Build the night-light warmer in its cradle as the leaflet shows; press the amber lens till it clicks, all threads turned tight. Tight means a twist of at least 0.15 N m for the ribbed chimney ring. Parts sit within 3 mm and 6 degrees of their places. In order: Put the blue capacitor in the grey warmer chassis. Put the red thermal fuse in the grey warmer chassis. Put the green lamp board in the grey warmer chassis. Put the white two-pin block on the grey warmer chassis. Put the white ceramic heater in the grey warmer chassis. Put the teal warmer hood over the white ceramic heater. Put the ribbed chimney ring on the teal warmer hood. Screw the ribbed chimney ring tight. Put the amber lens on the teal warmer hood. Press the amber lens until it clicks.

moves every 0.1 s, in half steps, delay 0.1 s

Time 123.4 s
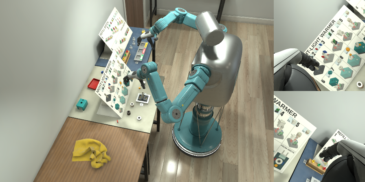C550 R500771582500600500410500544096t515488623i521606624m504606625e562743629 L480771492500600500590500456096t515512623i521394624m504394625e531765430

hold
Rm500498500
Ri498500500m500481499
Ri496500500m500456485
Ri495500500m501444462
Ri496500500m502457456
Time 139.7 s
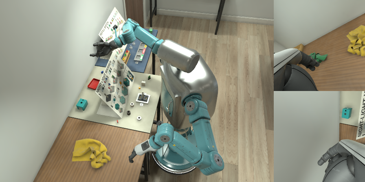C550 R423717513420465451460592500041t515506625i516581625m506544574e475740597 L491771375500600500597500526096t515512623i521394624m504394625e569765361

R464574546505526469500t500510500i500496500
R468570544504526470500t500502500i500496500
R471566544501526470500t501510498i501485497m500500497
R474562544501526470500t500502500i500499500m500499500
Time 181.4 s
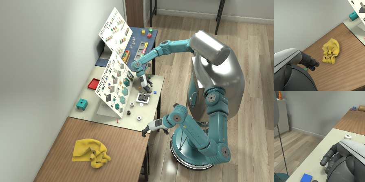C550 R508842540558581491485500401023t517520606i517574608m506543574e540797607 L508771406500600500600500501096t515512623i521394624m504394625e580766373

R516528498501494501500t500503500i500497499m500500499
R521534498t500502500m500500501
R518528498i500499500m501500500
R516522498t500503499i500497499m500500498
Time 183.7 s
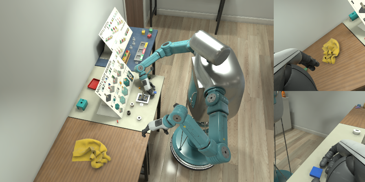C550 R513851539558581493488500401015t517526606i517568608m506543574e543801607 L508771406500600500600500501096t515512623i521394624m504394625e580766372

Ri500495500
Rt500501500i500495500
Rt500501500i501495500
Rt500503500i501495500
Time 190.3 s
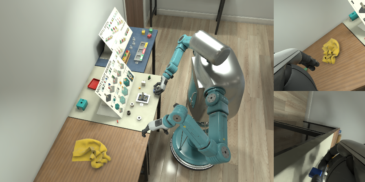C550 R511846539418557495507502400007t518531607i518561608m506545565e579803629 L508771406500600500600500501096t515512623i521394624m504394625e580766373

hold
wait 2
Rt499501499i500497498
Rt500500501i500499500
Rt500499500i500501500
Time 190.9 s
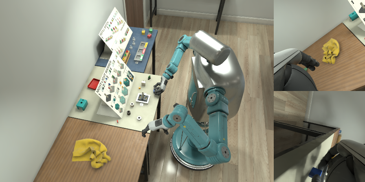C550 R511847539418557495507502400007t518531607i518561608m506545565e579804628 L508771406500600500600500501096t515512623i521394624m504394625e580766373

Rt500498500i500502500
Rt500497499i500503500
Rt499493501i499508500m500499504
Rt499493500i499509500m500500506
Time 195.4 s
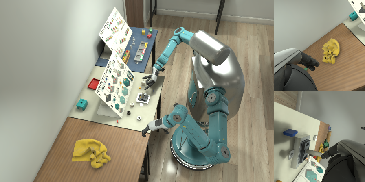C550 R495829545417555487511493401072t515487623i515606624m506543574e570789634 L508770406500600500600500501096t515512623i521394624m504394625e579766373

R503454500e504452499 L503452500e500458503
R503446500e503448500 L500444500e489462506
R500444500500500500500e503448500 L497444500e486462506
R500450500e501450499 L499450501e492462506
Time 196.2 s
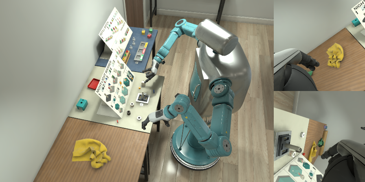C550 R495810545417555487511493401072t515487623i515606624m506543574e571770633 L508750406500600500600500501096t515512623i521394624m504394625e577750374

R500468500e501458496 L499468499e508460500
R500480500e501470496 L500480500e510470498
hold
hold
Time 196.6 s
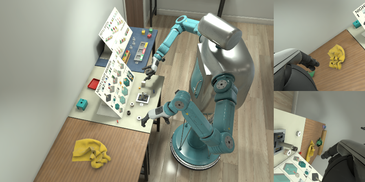C550 R495804545417555487511493401072t515487623i515606624m506543574e571762632 L508745406500600500600500501096t515512623i521394624m504394625e578743375

L497500500
hold
hold
R503512497503500486500t500507502i500498501
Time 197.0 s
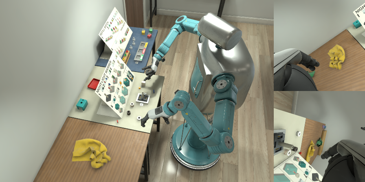C550 R495804545417555487511493401072t515487623i515606624m506543574e571762632 L508745406500600500600500501096t515512623i521394624m504394625e578743375

R508526494505502472500t500512502i500493502
R511532491507502465500t500516501i500489501
R514534491507502462500t500512500i500488501
R513534493507502462500t500509499i500488500
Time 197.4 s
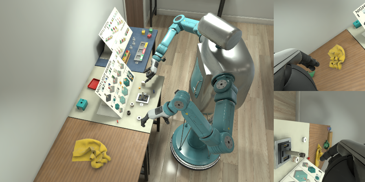C550 R497810544429570490508494401054t515501625i515596626m506543574e567760631 L508745406500600500600500501096t515512623i521394624m504394625e578743375

R513534493507502462500t500510500i500488500
R514532491507502462500t500514500i500488500
R515530493504502462500t500513500i500489500
R515530493504502462500t500501500i500499500
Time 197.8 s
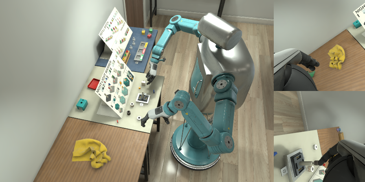C550 R501818543451587494505497400033t515514625i515582625m506543574e559758628 L508745406500600500600500501096t515512623i521394624m504394625e578743375

R515530493504502462500t500503500i500495500m500500499
R514530491504502462500t500499500i500498500m500500501
R515530493504502462500t500503500i500495500
R515528493504500462500t500500499i500499500m500500501
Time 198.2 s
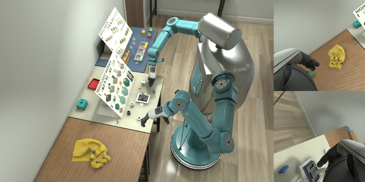C550 R505825541477597497503498400028t515517625i515577626m506543574e553759623 L508745406500600500600500501096t515512623i521394624m504394625e578743375

R515528493504500462500t500505499i500495499m500500499
R511530494504502462500t500501500i500497500m500501500
R510532496502502463500t500502500i500497500
R506530497502500466500t500505500i500494500m500500498
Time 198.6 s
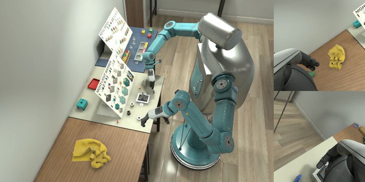C550 R509831540505600500502499400023t515520624i515573625m506544574e548762617 L508745406500600500600500501096t515512623i521394624m504394625e578743375

R500524497501500473500t500501500i500499500m499500500
R499514499501500484500i500501500
Rm500500501
hold
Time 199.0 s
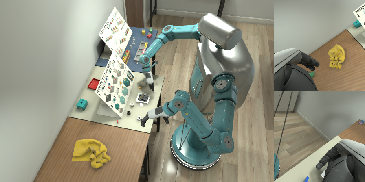C550 R510835540521598500502500400021t515522624i515571625m506544574e545766610 L508745406500600500600500501096t515512623i521394624m504394625e578743375

hold
R500516500500498500500
R500532500500494500500
R501536499
R504532499
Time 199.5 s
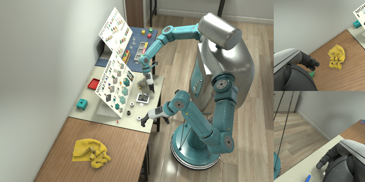C550 R510838540521598501504500400022t515521624i515573625m506544574e544767609 L508745406500600500600500501096t515512623i521394624m504394625e578743375

R506526500
R504520501
R503514500
R501508499
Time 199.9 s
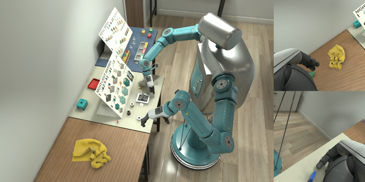C550 R511844540521598501505500400022t515521624i515573625m506544574e545770607 L508745406500600500600500501096t515512623i521394624m504394625e578743375

hold
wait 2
Rt500505500i500495500
hold
Ri500495500
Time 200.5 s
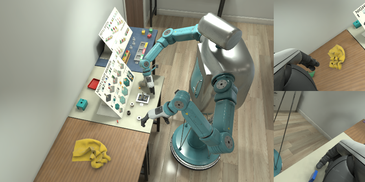C550 R511845540521598501505500400021t515521624i515572625m506544574e545771607 L508745406500600500600500501096t515512623i521394624m504394625e578743375

Rt500504500i500495500
Ri500495500
Rt500503500i500495500
Rt500503500i500495500
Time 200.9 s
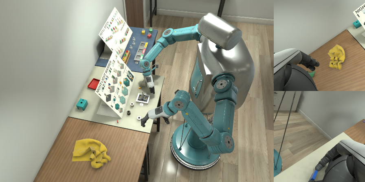C550 R511845540521598501505500400013t515527624i515566626m506544574e545771607 L508745406500600500600500501096t515512623i521394624m504394625e578743375

Rt500504500i500495500
Ri501494500
Rt500501500i500498499
Rt500504499i501494498m500500499
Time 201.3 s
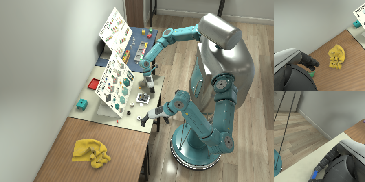C550 R511845540521598501505500400008t515529624i515561626m506544574e545771607 L508745406500600500600500501096t515512623i521394624m504394625e578743375

Rt501507498i501493497m500500497
hold
Rt500508498i501493498m500500497
Rm500500497
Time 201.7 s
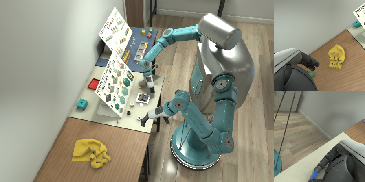C550 R511845540521598501505500400007t516529624i516560625m506544572e545771607 L508745406500600500600500501096t515512623i521394624m504394625e578743375

Rm500500497
hold
R500498500t501507498m500500497
R500482500500502500500e497484511
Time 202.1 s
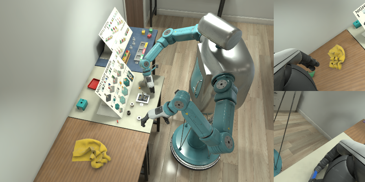C550 R511845540521598501505500400007t515529624i516560625m507544569e545771607 L508745406500600500600500501096t515512623i521394624m504394625e578743375

R499462501501508501500
R490442502500518503500m500500497
R480430500500528503500
R469424497500536503500
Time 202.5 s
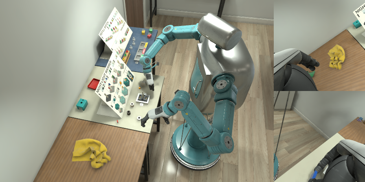C550 R510836540519598499496500400007t515530624i516560625m507544565e545766611 L508745406500600500600500501096t515512623i521394624m504394625e578743375

R462428491501538501500
R459442482501534501500
R463458478500526503500e484472496
R479478485500516503500e489482494
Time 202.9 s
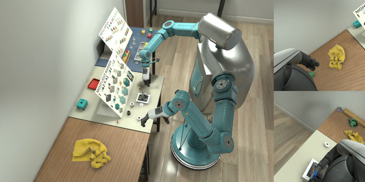C550 R503823538517598496473501404007t515530624i516560625m507544564e545759615 L508745406500600500600500501096t515512623i521394624m504394625e578743375

R491492494
hold
hold
hold
B501504495
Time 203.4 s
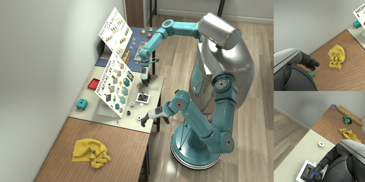C550 R500820536516599495466501406007t515530624i516560625m507544564e543757614 L508745406500600500600500501096t515512623i521394624m504394625e578743375

B502514482
B504527464
B507539449
B509546441
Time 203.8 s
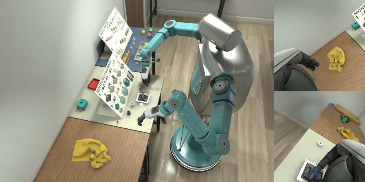C550 R501820536516599494461500408007t515530624i516560625m507544564e549757612 L502744407500600500600500495096t515512623i521394624m504394625e570743371

B509545441
B507539449
B505528463
B502514481
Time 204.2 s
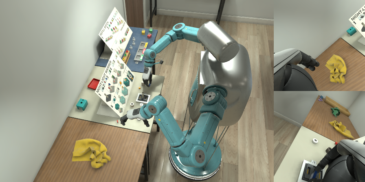C550 R503820535514599492446501416007t515530624i516560625m507544564e563757601 L481745406500600500598500478096t515512623i521394624m504394625e543743360

B500507489
B498514480
B497527463
B496539448
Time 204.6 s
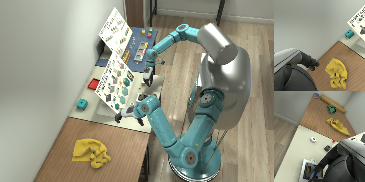C550 R505821536514599490441500419007t515530624i516560625m507544564e569757598 L476744409500600500596500472096t515512623i521394624m504394625e534743358

B496545441
B497545441
B497539448
L500500503 B497529462
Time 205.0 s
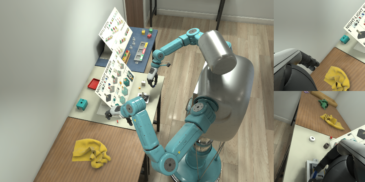C550 R512820532512599488428501430007t515530624i516560625m507544564e586757584 L462745412500600500590500457096t515512623i521394624m504394625e511743354

B498515480
Rt502507498m500501499
hold
hold
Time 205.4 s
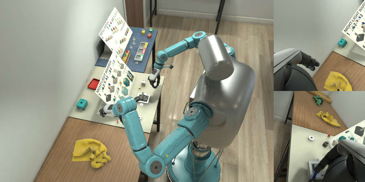C550 R515820530511599488423501436007t515530624i516560625m507544564e592757576 L455745414500600500587500450096t515512623i521394624m504394625e501742352

hold
hold
hold
hold
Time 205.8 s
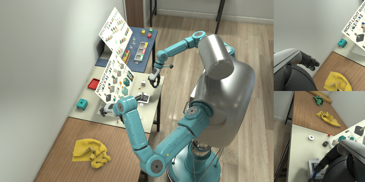C550 R515820531511599488423501436008t517530624i516560625m507545563e592757577 L456745415500600500587500450096t515512623i521394624m504394625e501742353

R489488500500514500500
R476478499500528500500
R463478498501534501500
R456486496501536501500
